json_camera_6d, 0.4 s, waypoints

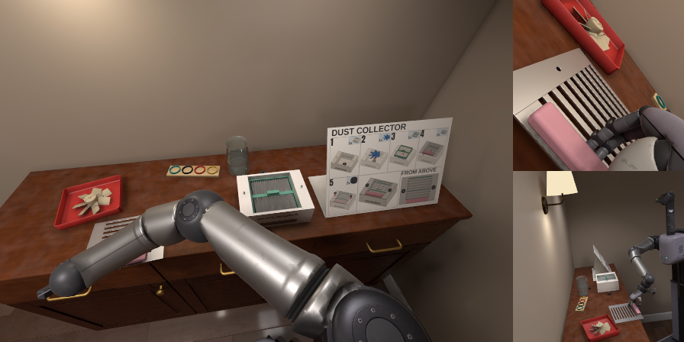R -391 254 604, -1 67 74, -22 -73 65, 19, tips 13 22 104, 19 54 105, 5 54 105, -8 34 50. Base. Head -33 46. Camera 1485, 0 -70 -72
{"arm": {"position": [-0.391, 0.254, 0.604], "rotation": [-0.975, 0.159, -0.155, -0.222, -0.727, 0.650], "gripper": 0.019, "thumb": [0.013, 0.022, 0.104], "index": [0.019, 0.054, 0.105], "middle": [0.005, 0.054, 0.105], "ring": [-0.008, 0.034, 0.050]}, "base": [0.000, 0.000, 0.000], "head": [-0.585, 0.798]}

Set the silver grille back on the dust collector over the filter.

{"arm": {"position": [-0.391, 0.205, 0.553], "rotation": [-0.975, 0.157, -0.154, -0.220, -0.734, 0.643], "gripper": 0.005, "thumb": [0.015, 0.046, 0.095], "index": [0.018, 0.040, 0.101], "middle": [0.005, 0.043, 0.100], "ring": [-0.008, 0.035, 0.048]}, "base": [0.000, 0.000, 0.000], "head": [-0.584, 0.798]}
